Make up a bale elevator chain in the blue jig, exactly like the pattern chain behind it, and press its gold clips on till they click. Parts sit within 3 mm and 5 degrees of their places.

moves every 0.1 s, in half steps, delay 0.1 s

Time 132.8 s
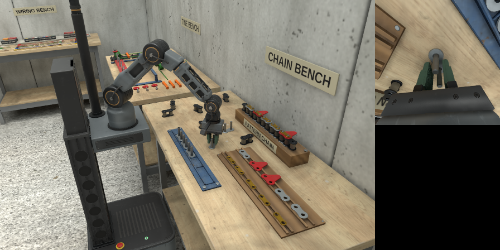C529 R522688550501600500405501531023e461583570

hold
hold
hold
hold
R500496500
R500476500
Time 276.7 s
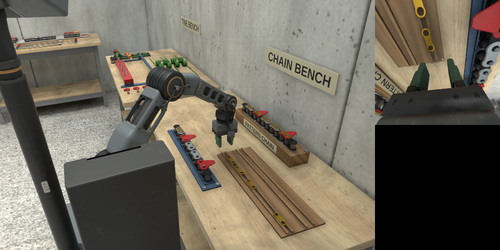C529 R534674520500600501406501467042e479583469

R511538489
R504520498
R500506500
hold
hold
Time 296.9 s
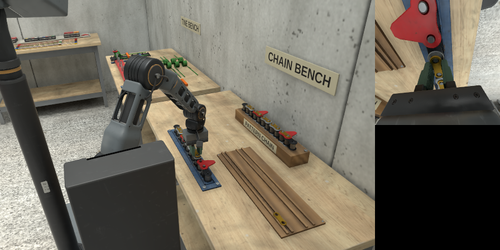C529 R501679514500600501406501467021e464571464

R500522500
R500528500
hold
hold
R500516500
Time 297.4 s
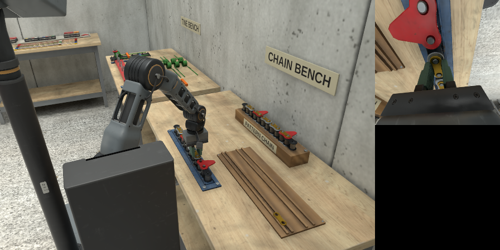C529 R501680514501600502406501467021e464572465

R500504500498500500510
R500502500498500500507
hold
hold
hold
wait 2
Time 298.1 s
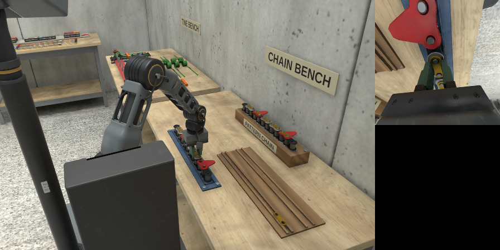C529 R501679514500600502406501467021e464572465

hold
R500498500500500500514
R500486500500500500500
R504472496
R517466479
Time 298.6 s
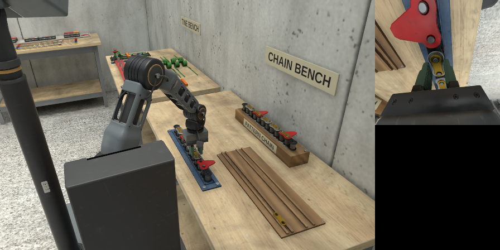C529 R501678514500600501406501467028e464571464

R535466456
R552476435
R561490422
R567498418
R569500417
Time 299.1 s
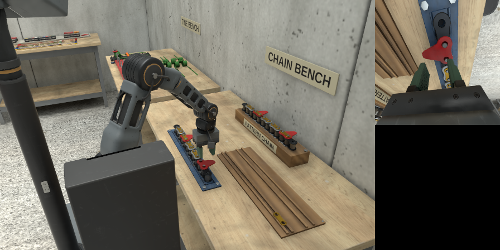C529 R513672499500600501406501467041e464568456

R567500418
R567500418
R567500418
R567502418
R567502416
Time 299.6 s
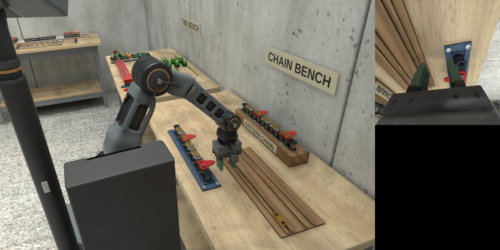C529 R532671477500600501406501467041e471568448

R567500416
R567500418
R569500417
R569500417
R567500416
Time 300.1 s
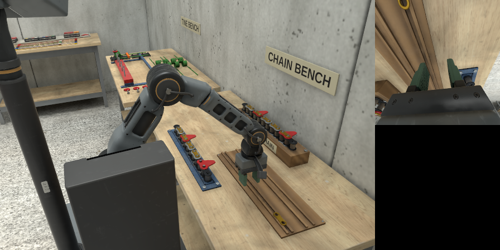C529 R550671454501600501406501467041e481572440

R567504418
R565510420
R556526432
R541540449
R522542473
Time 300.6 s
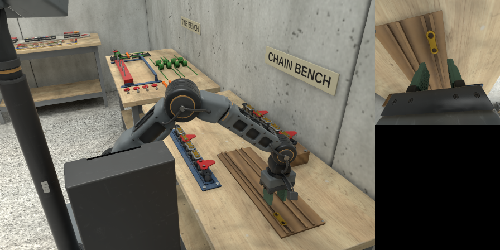C529 R566675433500600501406501467041e492581432

R509536489
R502520498
hold
hold
hold
R503518490500500500492
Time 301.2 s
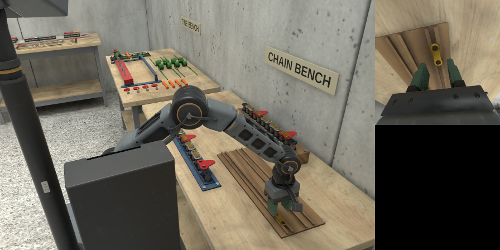C529 R568681431501600500406501467041e497585431

R507534478
R505534482
R501522492
R500512500
R500508500
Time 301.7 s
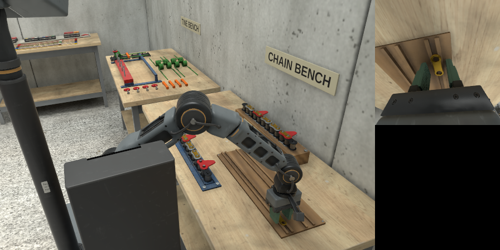C529 R569688428501600500406501467033e500589429

hold
hold
R498500500500500498476
hold
hold
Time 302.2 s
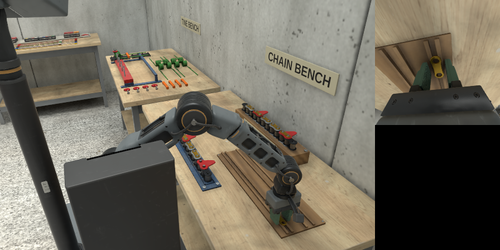C529 R569689427501600500406501467033e500589429

hold
hold
hold
R500496502
R500474502
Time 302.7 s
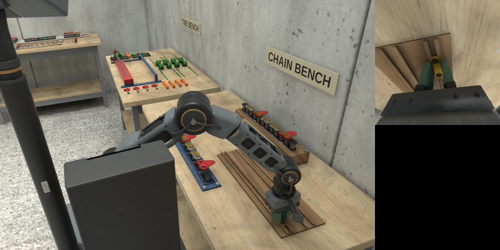C529 R569689427502600500406502467021e500589429

R498450504
R483434517
R464430538
R446450560
R433478574500500502500
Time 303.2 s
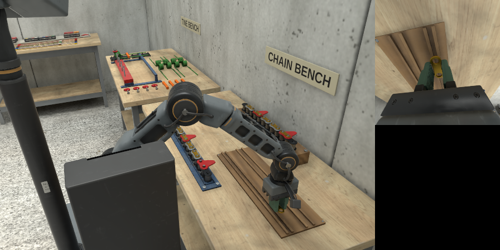C529 R566676432502600500406502467021e493581431

R427496581
R427500583
R425500583
R425500583
R427500581
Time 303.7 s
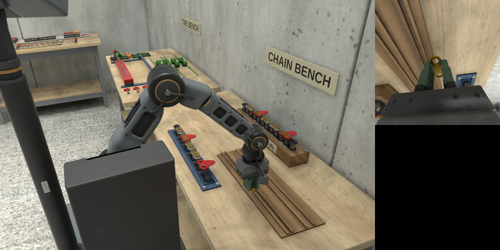C529 R546673453502600500406501467021e480572439

R427500581
R427500583
R427500583
R425500583
R427502581
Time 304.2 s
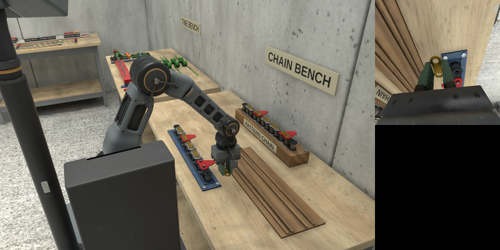C529 R527673475501600500406501467021e469567446

R433502576
R440506568
R455512551
R470514534
R485510519
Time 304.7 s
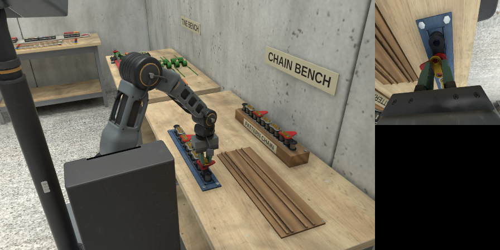C529 R509674494501600500406501467021e463566453

hold
hold
hold
R502506500
R502512498
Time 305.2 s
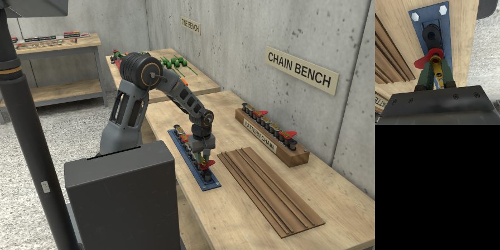C529 R508676496501600501406501467021e463567454

R500516498
R500516500
R500518502
R500520500
R500522500
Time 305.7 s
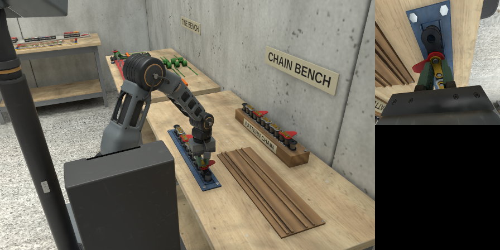C529 R508679496501600501406501467021e465568456

R500528500
R500528500
hold
hold
R500514500
R500504500500500502510
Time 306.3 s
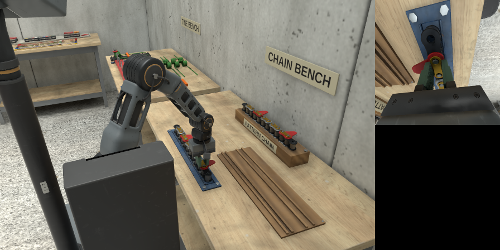C529 R508680496501600501406502467021e465568456

R500502500500500500507
hold
hold
hold
hold
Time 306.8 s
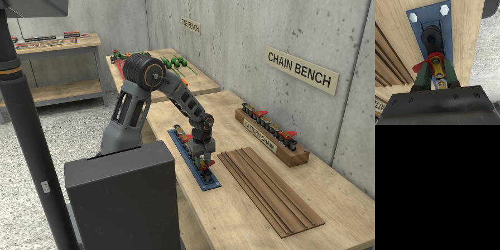C529 R508680496501600501406501467029e465568456

R500498500500500502514
R500486500
R500470500500500500517
R500452500
R500438500500500500515
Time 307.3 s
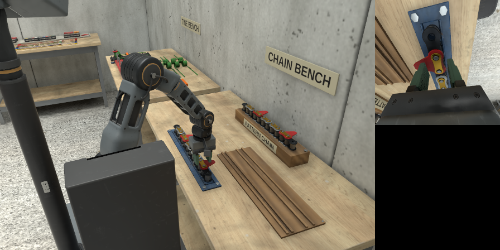C529 R508675496501600501406501467045e464567454

R500424500
R500416500500500500512
R500418500
R500434500498500500505
R500450502
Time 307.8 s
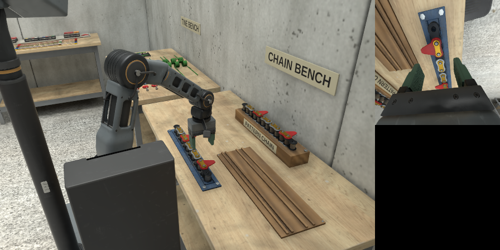C529 R508655496501600501406501467069e455562446

R500468500
R500482500
hold
hold
hold
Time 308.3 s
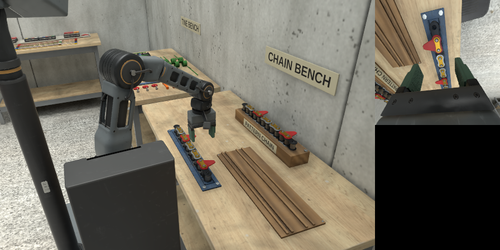C529 R508648496501600500406501467070e452561444

hold
hold
hold
hold
hold
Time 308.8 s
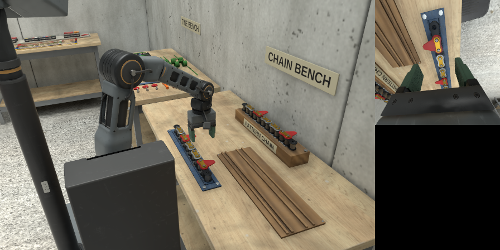C529 R508649496501600500406501467070e452561444

hold
hold
hold
hold
hold
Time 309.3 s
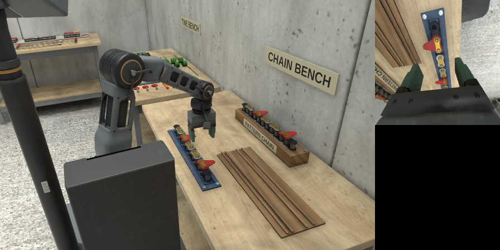C529 R508649496501600500406501467070e452561444

done
